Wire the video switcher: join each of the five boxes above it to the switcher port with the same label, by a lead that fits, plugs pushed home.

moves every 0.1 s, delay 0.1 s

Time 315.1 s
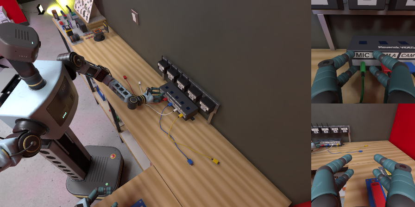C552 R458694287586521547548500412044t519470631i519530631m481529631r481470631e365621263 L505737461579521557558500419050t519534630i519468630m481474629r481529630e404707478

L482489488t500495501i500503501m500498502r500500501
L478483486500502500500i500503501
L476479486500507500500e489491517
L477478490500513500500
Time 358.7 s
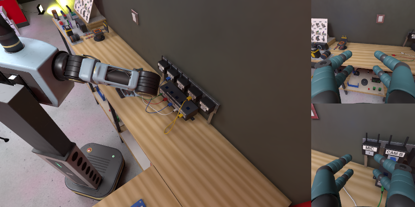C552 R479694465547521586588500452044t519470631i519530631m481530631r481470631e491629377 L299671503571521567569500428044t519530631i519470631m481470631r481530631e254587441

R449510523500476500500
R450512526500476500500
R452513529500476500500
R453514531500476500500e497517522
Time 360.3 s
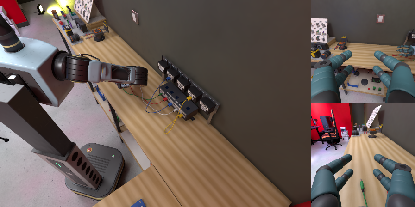C552 R416723504443520579581500558044t519470631i519530631m481530631r481470631e475655417 L299671503571521568569500428044t519530631i519470631m481470631r481530631e254587441

R498539501499486500500
R500531499499491500500
R500520498
R500509499
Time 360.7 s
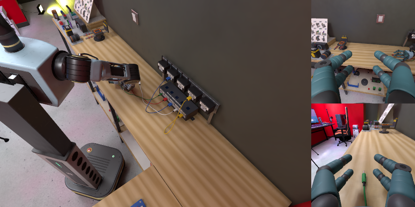C552 R415735504432520571572501569044t519470631i519530631m481530631r481470631e465660425 L299671503571521567569500428044t519530631i519470631m481470631r481530631e254587440

hold
hold
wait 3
R501499498
hold
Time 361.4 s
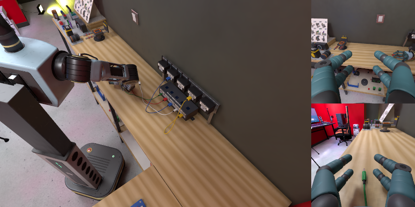C552 R415736504433521571573501569044t519470631i519530631m481530631r481470631e465660425 L299671503571521567569500428044t519530631i519470631m481470631r481530631e254587441

hold
R501499499
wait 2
R499509503501500499500t500506500i500495500m500495500r500505500
R497518506
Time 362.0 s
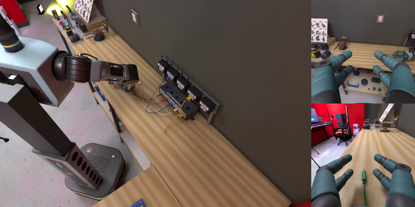C552 R415736504433521571573500569042t519471631i519530631m481529631r481470631e464661425 L299671503571521567569500428044t519530631i519470631m481470631r481530631e254587441

R496522505t500506500i500495500r500505500
R497519503t500505500i500495500m500495500r500505500
R499512500t500504500i500495500m500495500r500505500
Ri500496500r500504500
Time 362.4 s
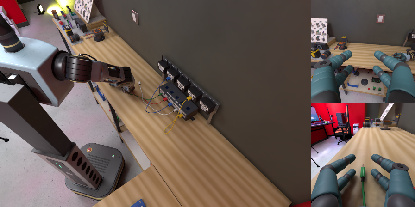C552 R414743506432521571572500569029t519478631i519523631m481523631r481477631e455667427 L299671503571521567569500428044t519530631i519470631m481470631r481530631e254587441

Rt500509497i500487496m500487496r500513496
Rt500501500i500499500m500498500r500502500
hold
Rt500496501r500495502
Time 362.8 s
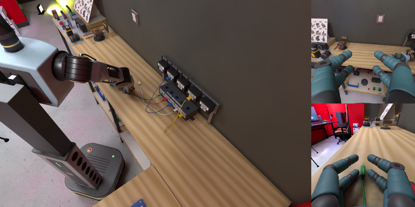C552 R414744506433521571573500569021t519481631i519518630m481518630r481482630e454667426 L299671503571521567569500428044t519530631i519470631m481470631r481530631e254587441

Rm500503501
R499499500500501500500i500501500m500503501r500497501
Rr500497501
hold
R500499499
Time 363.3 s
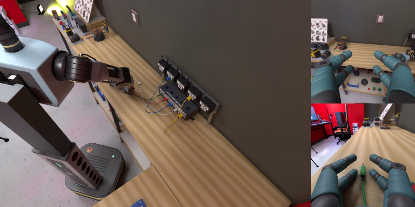C552 R414744506433521571573500568025t519480631i519521631m481521631r481479631e454667426 L299671503571521567569500428044t519530631i519470631m481470631r481530631e254587441

Rm500499500r500499500
hold
Rr500501499
Rt500492500i500508500m500492500r500508499
Rm500479493r500522493
Ri500506500m500479493r500521493
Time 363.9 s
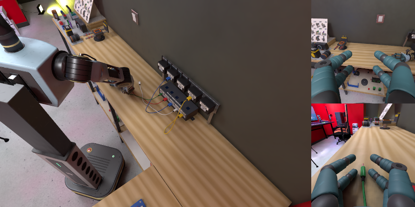C552 R413743506433521572573500568036t519474631i519526631m481513630r481485630e455667426 L299671503571521567569500428044t519530631i519470631m481470631r481530631e254587441

Rr500516494
Rm500478489r500521490
Rm500478487r500522489
hold
hold
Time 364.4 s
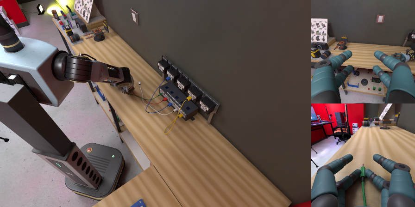C552 R413743506433521572573500568040t519472631i519528631m481510629r481489630e454667426 L299671503571521567569500428044t519530631i519470631m481470631r481530631e254587441

Rm500478488
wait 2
R502490498500501500500
R504480497500503501500
R510469494500510501500
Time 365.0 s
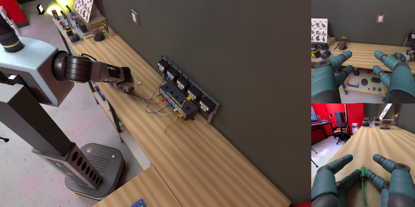C552 R414742506434521572574500568040t519472631i519528631m481510629r481489630e456666426 L299671503571521567569500428044t519530631i519470631m481470631r481530631e254587441

R515463490500516501500
R521460487500520500500
R524459484500522500500
R526461483500522500500e529489457
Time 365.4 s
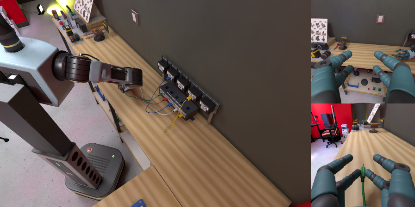C552 R421728503452522585587500549040t519472631i519528631m481510629r481489630e474659413 L299671503571521567569500428044t519530631i519470631m481470631r481530631e254587441

R528464483501523500500e522489462
R531467484501523501500
R533470485501524501500
R536472485501524500500
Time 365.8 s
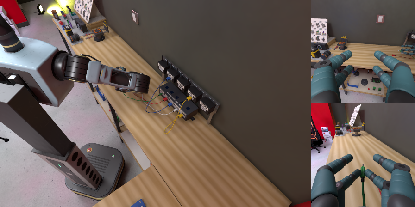C552 R431716498476521595597501524040t519472631i519528631m481510629r481489630e481655401 L299671503571521567569500428044t519530631i519470631m481470631r481530631e254587441

R538475485501524500500
R540479485500524500500
R541482486500524500500
R542484487500524500500
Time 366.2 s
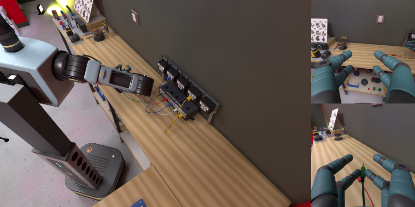C552 R445708494504521598600501496040t519472631i519528631m481510629r481489630e485651394 L299671503571521567569500428044t519530631i519470631m481470631r481530631e254587441

R543485487501524500500
R544487487501524500500
R544488486501524499500
R544490486500525499500
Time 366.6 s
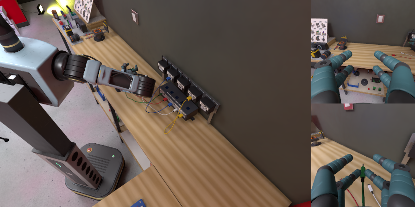C552 R461703490530521593595501469040t519472631i519528631m481510629r481489630e486648391 L299671503571521567569500428044t519530631i519470631m481470631r481530631e254587441

R545492486500525500500
R545495485500525500500
R545499485501524500500
R545502486501524499500
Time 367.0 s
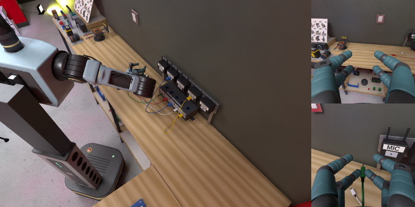C552 R475701485552522582584500446040t519472631i519528631m481510629r481489630e487647391 L299671503571521567569500428044t519530631i519470631m481470631r481530631e254587441

R545504489501524499500
R543505496500523500500e496508514
R540505504500521500500
R533504510501515500500
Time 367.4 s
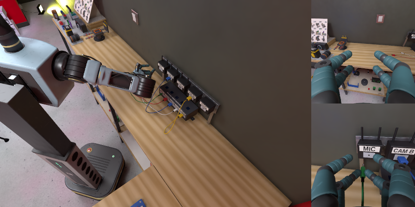C552 R491703483573521565567500426040t519472631i519528631m481510629r481489630e486649392 L299671503571521567569500428044t519530631i519470631m481470631r481530631e254587441

R526502512
R515501508
R507500503
hold
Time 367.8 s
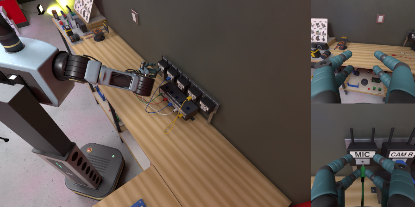C552 R499704486579521558559500419040t519472631i519528631m481510629r481489630e485651397 L299671503571521567569500428044t519530631i519470631m481470631r481530631e254587440

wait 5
R499500499
hold
hold
hold
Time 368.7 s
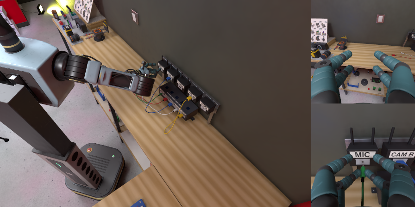C552 R499704486579521558559501419040t519472631i519528631m481510629r481489630e485651397 L299671503571521567569500428044t519530631i519470631m481470631r481530631e254587440

hold
R502499500499499500500
R503499501
R504499502499499501500
R504500502
R505500503
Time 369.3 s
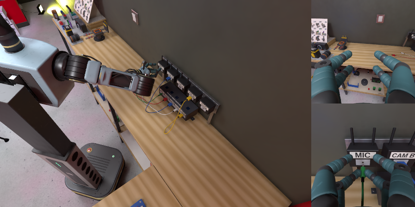C552 R500704487578521559560500420040t519472631i519528631m481510629r481489630e485650397 L299671503571521567569500428044t519530631i519470631m481470631r481530631e254587440

R505499503500499500500
R505499503
R505499503
R506499503
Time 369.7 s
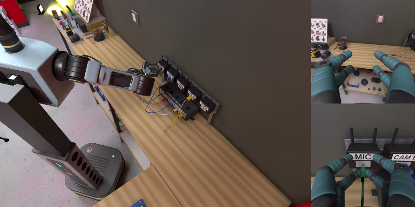C552 R501704488578522559561500420040t519472631i519528631m481510629r481489630e485650397 L299671503571521567569500428044t519530631i519470631m481470631r481530631e254587440

R508499504
R509500505
R510500505
hold
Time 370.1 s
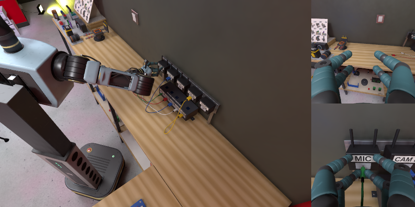C552 R503704489577522559561500421040t519472631i519528631m481510629r481489630e485650397 L298671503571521567569500428044t519530631i519470631m481470631r481530631e254587440

hold
hold
hold
hold
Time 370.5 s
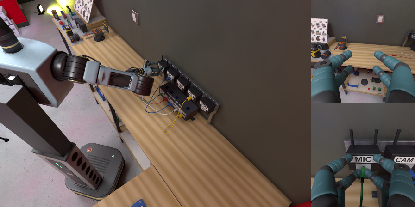C552 R503704489577523559561500421040t519472631i519528631m481510629r481489630e485650397 L298671503571521568569500428044t519530631i519470631m481470631r481530631e254587440

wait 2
R503500501t500507500i500493500m500505502r500497501
R500500499500500500500t500505499i500493499m500498500r500503499
R500500499t500518494i500472490m500478489r500524488
R499500498t500530485i500456473m500459468r500541468
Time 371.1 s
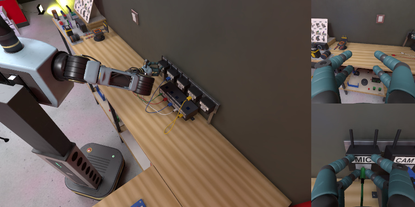C552 R503704490577523559561500421022t519480629i519518629m481511630r481489630e485650397 L299671503571521567569500428044t519530631i519470631m481470631r481530631e254587441

Rt500533479i500454461m500454453r500547453
R498500497t500491506i500515508m500509502r500492502
R495504494500500500500i500518510m500516504r500485504
R493507493500501500500t500490506i500518509m500516504
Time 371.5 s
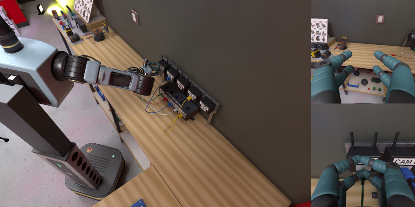C552 R502703489577522559561500421006t519486629i519508627m481510629r481490629e485650397 L298671503571521568569500428044t519530631i519470631m481470631r481530631e254588441

R491505491501502499500t500495502m500511502r500489502
R490502490m500503500r500496500
R491500492m500499500r500501500
R495500495r500501500
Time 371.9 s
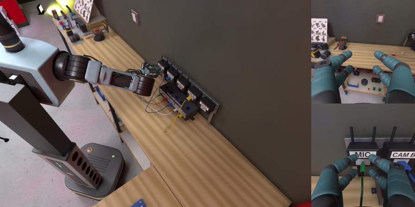C552 R499704486578521558560500420021t519481631i519519631m481520631r481480631e485651396 L299671503571521567569500428044t519530631i519470631m481470631r481530631e254587440

Rt500501500i500499500r500502500
R500500499
hold
hold
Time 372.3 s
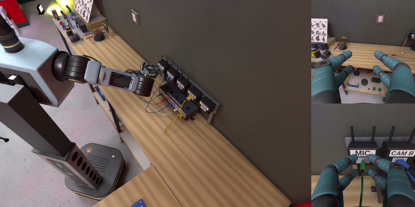C552 R498704486579521558560500420020t519482631i519518631m481518631r481482631e484651397 L299671503571521567569500428044t519530631i519470631m481470631r481530631e254587440

Rt500505500i500496500m500495500r500505500
hold
R500500498500501499500t500505500i500496500m500495500r500505500
Rt500505500i500496500m500495500r500505500
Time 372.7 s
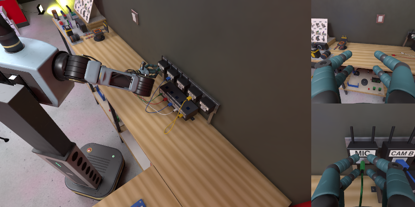C552 R499704486579521558559500419011t519487631i519514631m481514631r481486631e484651397 L299671503571521567569500428044t519530631i519470631m481470631r481530631e254587440

R500500499i500496500m500496500r500504500
Rt500501500i500499500m500499500r500501500
R502499500t500507496i500489495m500488494r500512494
R503499501t500515492i500478488m500477487r500523487
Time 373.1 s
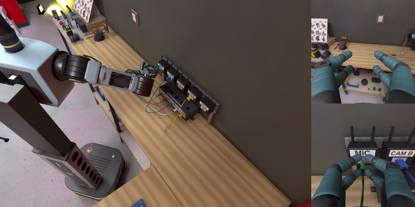C552 R498704486579520557559499419005t519490631i519511631m481511631r481489631e484652397 L299671503571521567569500428044t519530631i519470631m481470631r481530631e254587440

R505500502t500519489i500472483m500471482r500530482
R505500502t500519489i500472481m500468478r500533478
R507500503t500520487i500470478m500466475r500535475
R508500504t500521487i500470477m500466474r500535474
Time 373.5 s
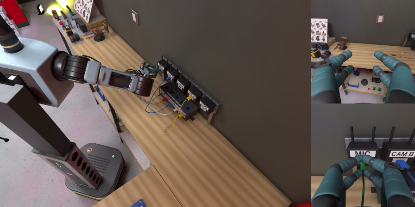C552 R499704486579521558559499419000t519495628i519505628m481508629r481492629e484651397 L298671503571521567569500428044t519530631i519470631m481470631r481530631e254587440

R510500505501500500500i500470478m500466475
R511500505
R513500506t500520487
R514501507r500534475
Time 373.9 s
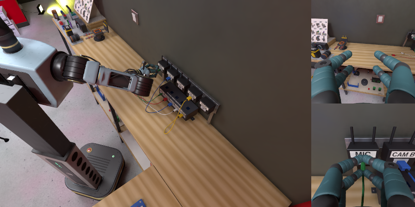C552 R499704487579521558559500419000t519495628i519505628m481507629r481492629e484651397 L298671502571520568569500428044t519530631i519470631m481470631r481530631e254587440

R515501508
R516501509i500470477m500466474r500535474
R516501509t500521487i500469477m500465474
Ri500469476
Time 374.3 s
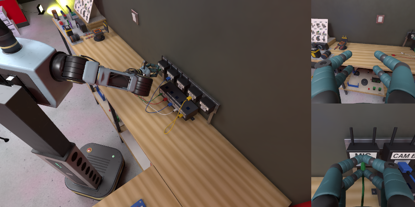C552 R500704488579522558559500419000t519495628i519505628m481507629r481492629e484651398 L298671502571520568569500428044t519530631i519470631m481470631r481530631e254587440

Rt500521486m500465473r500536473
R514502507m500465474
Rr500535474
Rm500465473r500536473
R513502507m500465474
R511502505t500511493i500479486m500476484r500525484
R508502503t500491501i500504499m500501498r500500498
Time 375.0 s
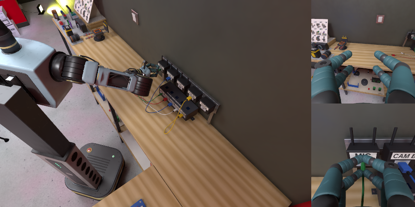C552 R500704488579522558559500420000t519495628i519505628m481507629r481492629e484651398 L298671502571520568569500428044t519530631i519470631m481470631r481530631e254587440

R505501501t500477503i500523503m500520502r500480502
R500500497t500477503i500525504m500524503r500477503
R491493491m500525503r500475503
R479484484500499499500m500511501r500488501
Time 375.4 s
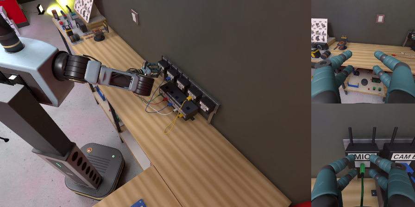C552 R501704488579521558559500419037t519472631i519526631m481528631r481472631e485651397 L300671504571521567569500428044t519530631i519470631m481470631r481530631e254587441

R469475479500495499500m500503500r500497500
R464472478500490500500r500502500
R458477482501484500500m500498500
R454485487501479500500
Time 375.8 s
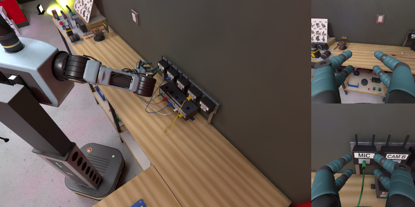C552 R489695481573521565567500426043t519470631i519529631m481531631r481469631e488646391 L299671503571521567569500428044t519530631i519470631m481470631r481530631e254587440

R451494493500477500500
R449499498500476500500
R449505506500476500500
R451509513500475500500
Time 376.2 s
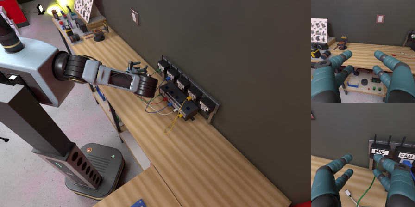C552 R472695480553521582584500446043t519470631i519529631m481530631r481470631e488644388 L299671503571521567569500428044t519530631i519470631m481470631r481530631e254587441

R456513521500475500500
R460516527500475500500
R465519532500475500500
R467521535500475500500e494510519
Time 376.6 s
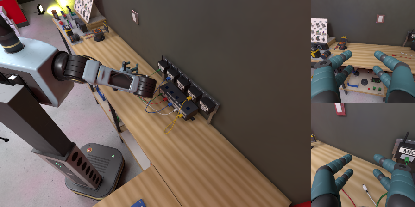C552 R458699488531521593595500469043t519470631i519529631m481530631r481470631e487646389 L299671503571521567569500428044t519530631i519470631m481470631r481530631e254587440

R469522536500475501500
R471523537500475501500
R473527535500475501500
R475532532500475500500
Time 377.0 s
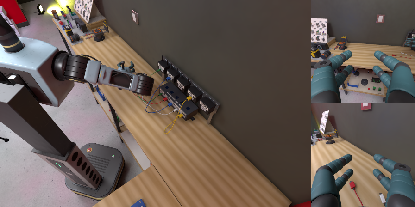C552 R446708502499520598600500501043t519470631i519529631m481530631r481470631e484652398 L299671503571521567569500428044t519530631i519470631m481470631r481530631e254587441

R480539525499476500500
R485546519499476500500
R492550512499477500500
R497550506498478499500
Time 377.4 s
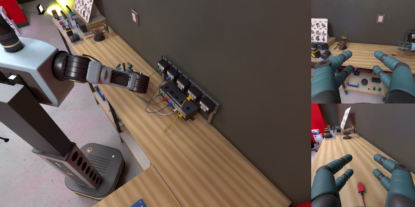C552 R439722510472519594596500528043t519470631i519529631m481530631r481470631e477658408 L299671503571521568569500428044t519530631i519470631m481470631r481530631e254587441

R499543502498483499500
R500533500498488499500
R500520499499494500500
R500509498
